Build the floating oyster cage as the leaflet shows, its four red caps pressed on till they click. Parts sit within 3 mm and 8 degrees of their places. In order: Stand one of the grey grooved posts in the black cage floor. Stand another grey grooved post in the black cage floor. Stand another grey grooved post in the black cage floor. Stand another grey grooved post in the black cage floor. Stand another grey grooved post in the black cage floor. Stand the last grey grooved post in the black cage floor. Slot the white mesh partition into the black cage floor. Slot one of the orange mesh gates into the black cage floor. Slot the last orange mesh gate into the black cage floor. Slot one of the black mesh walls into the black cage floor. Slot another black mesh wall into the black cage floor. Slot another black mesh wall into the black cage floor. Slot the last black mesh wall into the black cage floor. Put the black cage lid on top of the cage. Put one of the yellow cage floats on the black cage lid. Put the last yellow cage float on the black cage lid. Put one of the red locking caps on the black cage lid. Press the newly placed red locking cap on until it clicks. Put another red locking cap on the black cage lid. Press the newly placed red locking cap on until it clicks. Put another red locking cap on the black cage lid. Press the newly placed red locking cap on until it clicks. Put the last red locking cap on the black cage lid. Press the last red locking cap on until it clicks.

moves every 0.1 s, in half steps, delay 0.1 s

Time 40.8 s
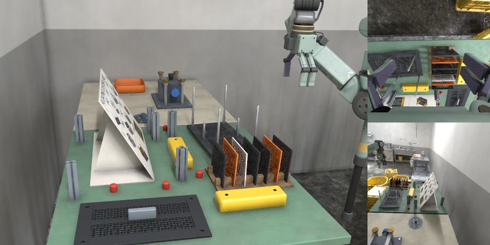C521 R588570519500600500517500401120e613545598

hold
R500494500
R500480500e500482500
R500464500e500464500
R502454499e500454500
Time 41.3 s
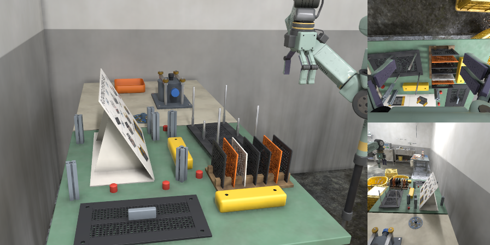C521 R588565519500600500517500401120e613541598

R500456500e500456500
R500464500e499460503
R500482500e499476503
hold
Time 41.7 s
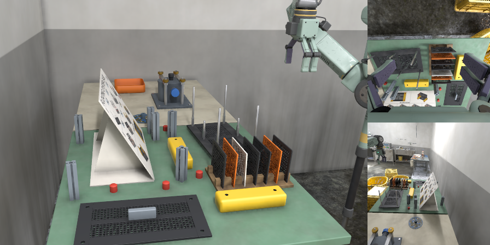C521 R588558519500600500517500402120e613533598

hold
hold
hold
hold
B504500500
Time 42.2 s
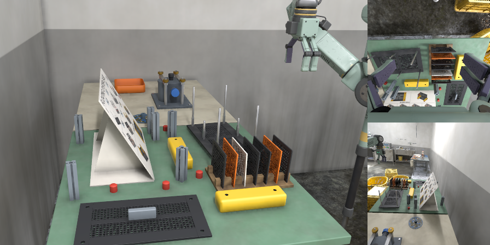C521 R588558519500600500517500401120e613533598

B515500501
B528501502
B542501503
B552501503
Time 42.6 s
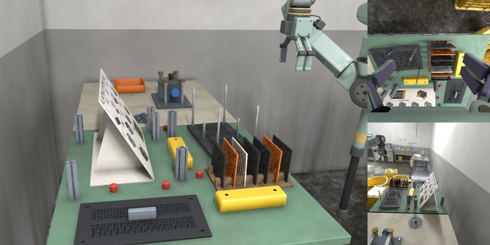C521 R578558517500600500518500402120e603533595

B558501503
B562502504
B565502504
B564502504
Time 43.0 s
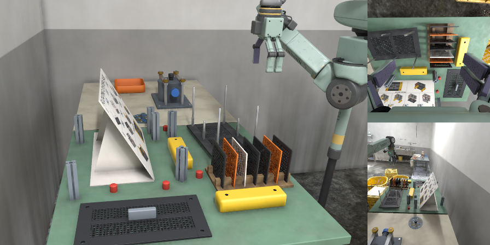C521 R553558510500600500519500402120e577533589

B558501504
B551501503
B539501502
B528501502
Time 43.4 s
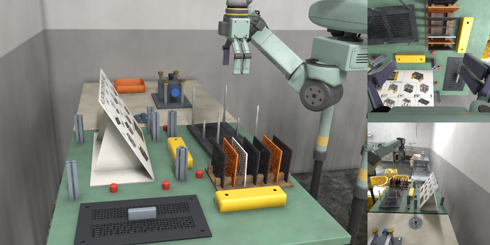C521 R532558504500600500520500402120e556533583

B514500501
hold
hold
hold
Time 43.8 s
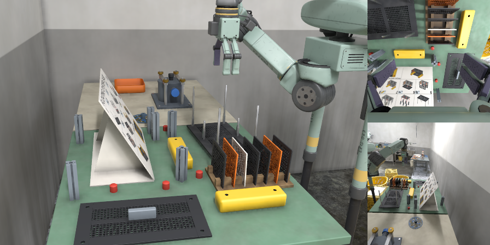C521 R529558503500600500520500402120e552533582

hold
hold
hold
hold
R500502500500500500460
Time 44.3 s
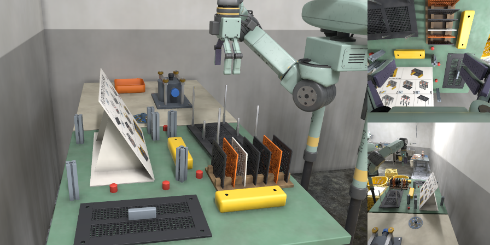C521 R529558503500600500520500402120e552533582

R500516500500500500460
R500534500500500500460
R500556500
R498568501
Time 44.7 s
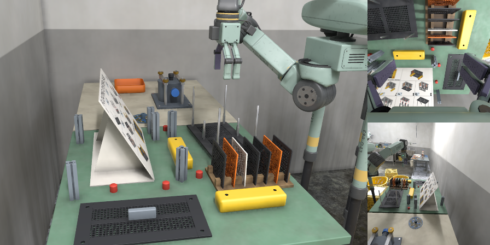C521 R529565503500600500520500402119e551536584

R493546498500506500500
R485512492500512500460
R475490487500522500460
R463484483500530500460e490486476
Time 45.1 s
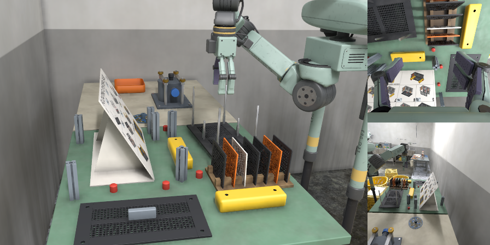C521 R526570502500600500511500401090e550537584

R455488479498536501460e479498469
R452494476498538501465e479498469
R455502477500538500500e484494471
R457506478501536502500e480500471
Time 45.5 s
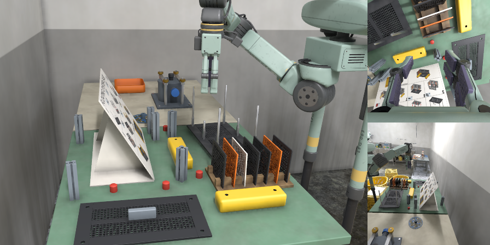C521 R516568497501600500484500401053e546536577

R458516480501534502500e473518475
R460530481500532500500e475520481
R467556483500528500500
R472580486499522503500
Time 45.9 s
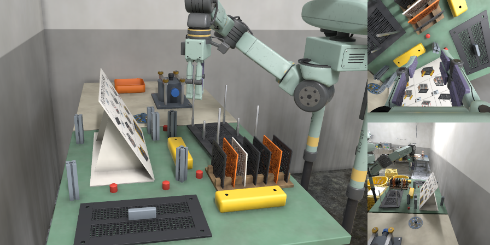C521 R508575493501600500462501408046e541540573

R475598487499520503500
R473604488500522500500
R473604488500522500500
R475596487498520501500
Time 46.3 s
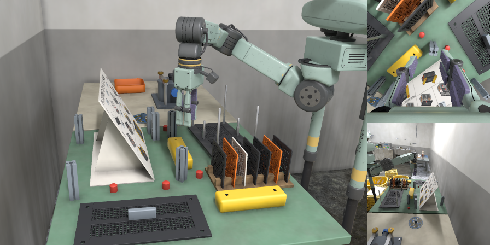C521 R502596490501600501448501415046e536548573

R482574491498516501500
R488548495500510500500
R495522497501504502500
hold
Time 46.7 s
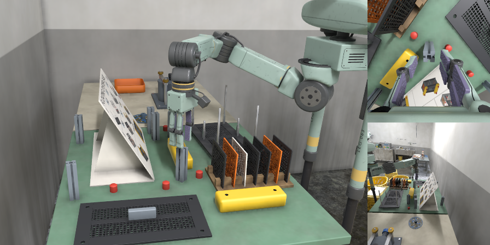C521 R499608489500600500441501419046e534552572

hold
hold
hold
R500510500
R502522499
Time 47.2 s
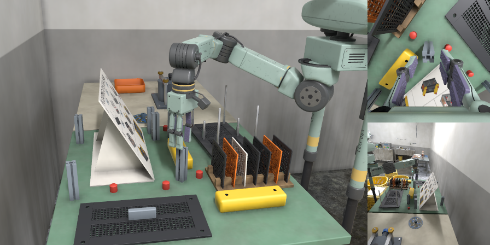C521 R499608489500600500441500419046e534553572

R502538499
R500544500
R500540500
R500528500
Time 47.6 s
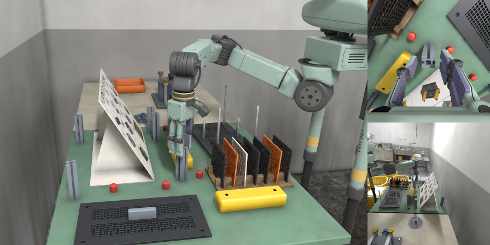C521 R499616489500600500441500419046e533556573

R500514500498502501500
hold
R500500500500500500500
R500500500500500500470
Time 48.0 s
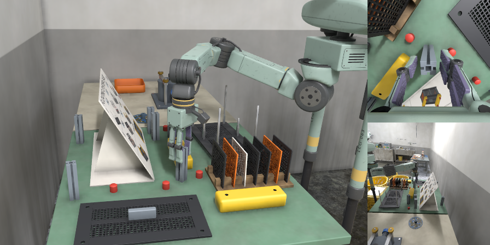C521 R499619489500600500440499420046e533557573

hold
hold
hold
hold
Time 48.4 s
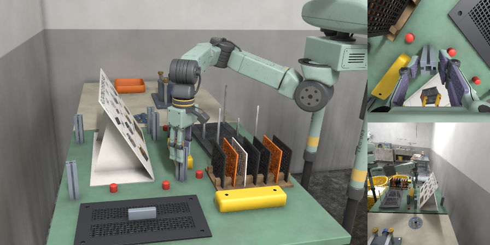C521 R499619489500600500440499420031e533557573

hold
hold
hold
R500496500
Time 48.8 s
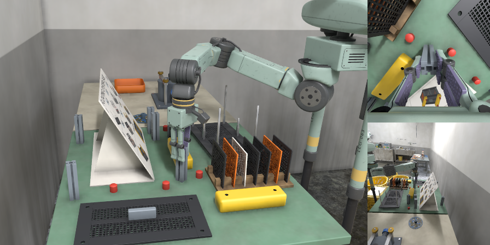C521 R499619489500600500440499420025e533557573

R500484500
R501466502
R507440510500504500500
R514420518500510500500
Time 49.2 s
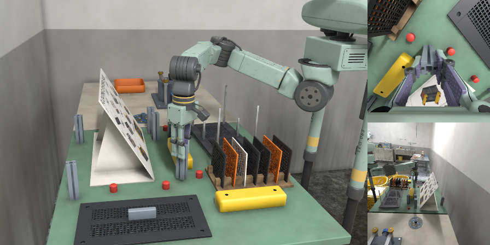C521 R500614489500600499440499420025e534554574

R524408528502516499500
R532406534502518499500e527474525
R534406540500520500500e528480529
R534406541499522498500
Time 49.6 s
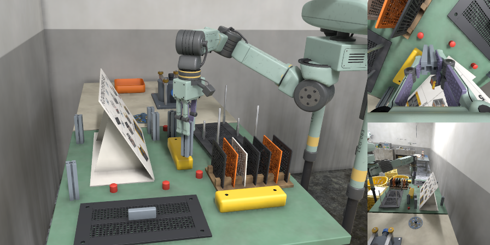C521 R505595495499600500431499427025e540547579

R534404540501522497500
R536402539501522497500
R533408538502520499500
R531414538502520499500
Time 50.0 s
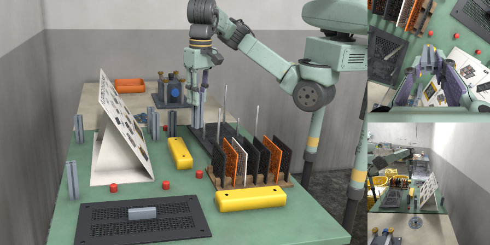C521 R512575504500600500421499439025e549538583

R538432545500524500500
R544456553499528498500
R551482559499532498500
R552500563501534497500
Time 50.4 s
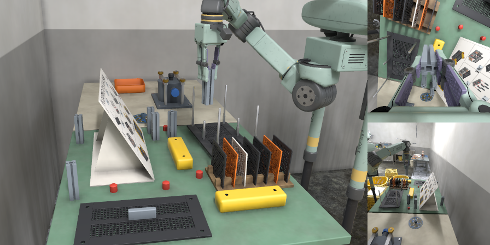C521 R521562513499600499411499454025e560534591

R548520556502530499500e541526554
R537532543501522497500e519540544
R518534524501512497500
R505524509
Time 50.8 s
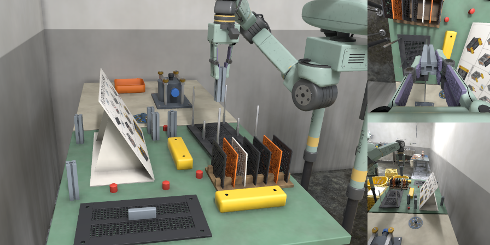C521 R530566524500600500404500472025e566539600

R500512500500500500500
hold
hold
hold
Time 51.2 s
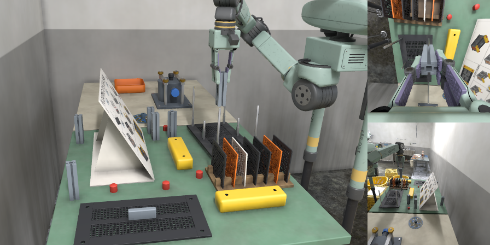C521 R530569524500600500404500473025e566540600

R500506500499500503500
R500510500
R501512502
R500512500
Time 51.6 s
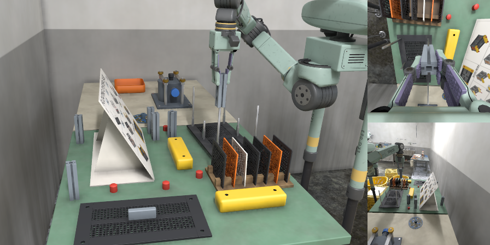C521 R530570524499600499404499473025e566541601

R500514500
R502516499
R502530499
R500548500
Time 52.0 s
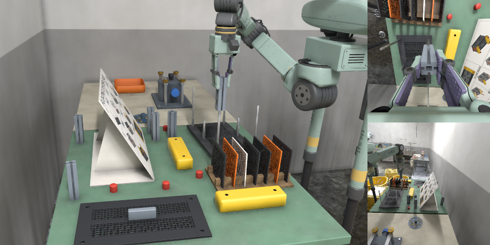C521 R530574524499600499404499473025e566543602

R498566501
R500576500
R500582500
R500582500501502502500
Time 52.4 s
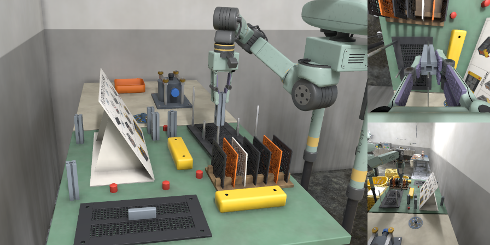C521 R530590524499600499404499473025e565550605

R500580500
R500580500
R500576500
R500566500
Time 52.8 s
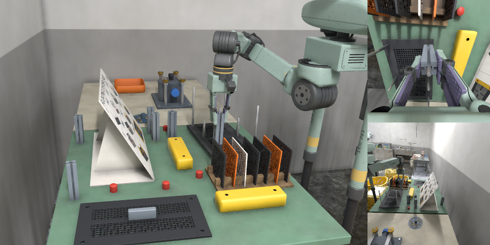C521 R530607524498600500404498474025e564557608

R500546500
R500526500
R500510500
hold
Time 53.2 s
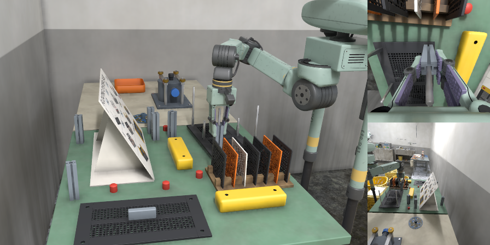C521 R530614524498600500404498474025e564560608

hold
R500500500500500500520
hold
hold
hold
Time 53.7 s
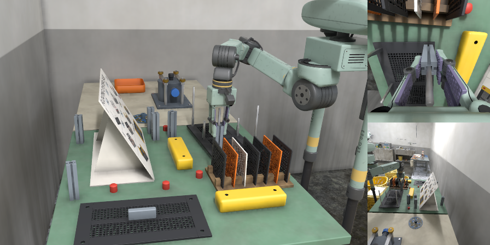C521 R530614524498600500404498474033e564560608

hold
hold
R500492500
R500480500
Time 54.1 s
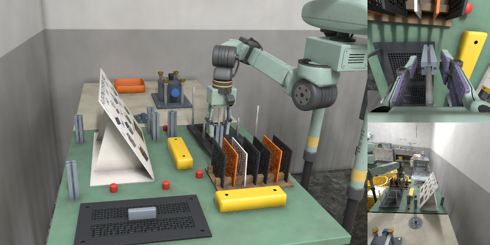C521 R530614524498600500404498474045e564560608

R500456500500500500511
R500426500
R500406500e509454489
R500402500e510450486
